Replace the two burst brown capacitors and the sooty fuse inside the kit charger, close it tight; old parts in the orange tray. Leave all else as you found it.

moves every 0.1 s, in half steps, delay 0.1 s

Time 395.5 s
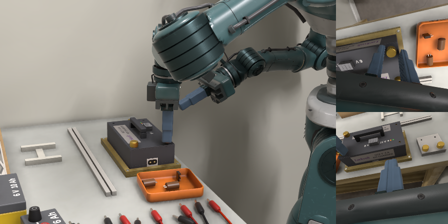C518 R510587543418547466461500592000e611563611 L502594502501600500514500401026e509530428

L499500502500392500500
L500500500500390497500
L500500500498390499500
L500500500500390500500e512516502
L500500500500400500500
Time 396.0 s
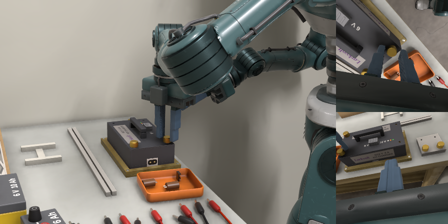C518 R510588543418547466461500592000e612563611 L502594502500600499591499458026e513535428

L500500500500436500500
L500502500500476500500
hold
L500500500500500500484
hold
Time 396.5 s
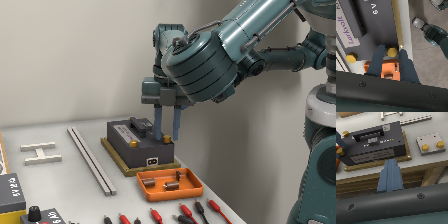C518 R510587543418547466461500592000e612563611 L502594502500600500600500496026e514537428

hold
hold
hold
L500500500500500500494
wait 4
L500500500500544500500
L500500500500588500500
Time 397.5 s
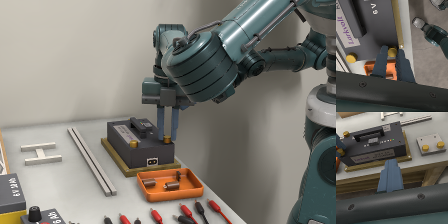C518 R510587543418547466461500592000e612563611 L502594502500600500600500493016e513536428

L500500500500608500500
L502500501500610500500
L502500501500610500500
L503500500502610501500
L503500500502610501500e486476498
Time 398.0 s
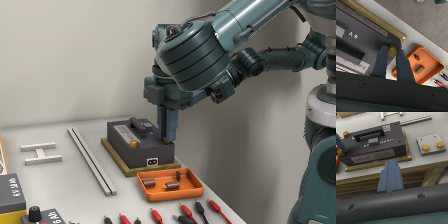C518 R510588543418547466461500592000e612563611 L502594502501600500550499413016e510531428

L503500500499610502500
L503500500500608500500
L503500497500608500500
L503500497500610500500
L503500497500612500500
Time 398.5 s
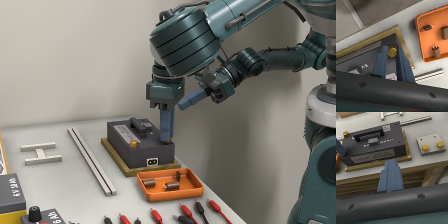C518 R510588543418547466461500592000e612563611 L502594502500600500455500411016e507526429

L503500497499610502500
L503500497499610502500
L501500496499610502500e487478502
L501500496499610502500
L501500496499608502500
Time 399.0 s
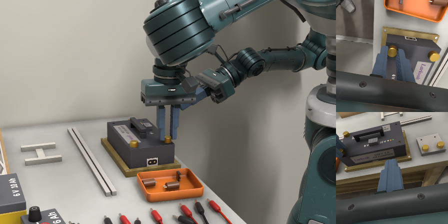C518 R510588543418547466461500592000e612563611 L502594503500600500400500490016e504522429

L501500496499610502500
L501500496499610502500
L500500494500610503500
L500500494500610503500
L498500496500608503500
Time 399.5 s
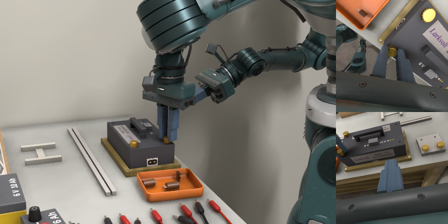C518 R510587543418547466461500592000e612563611 L502594503501600500438500578016e502518430

L498500496499608502500e489480507
L498500496499608502500
L498500496500610503500
L498500499500610503500
L498500499500610503500
